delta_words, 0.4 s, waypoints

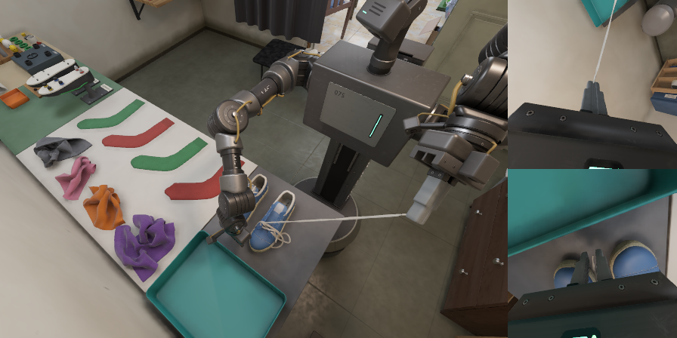R -97 873 283, 0 100 0, -72 0 69, 14. L 243 359 150, -46 63 -63, 85 52 -9, 0. Base. Camera 920, -4 83 56, 100 4 0

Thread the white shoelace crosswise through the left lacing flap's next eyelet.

R right 0 tipaway 0 L right 8 up 17 near 6 tipaway 0 open 1 B500500501
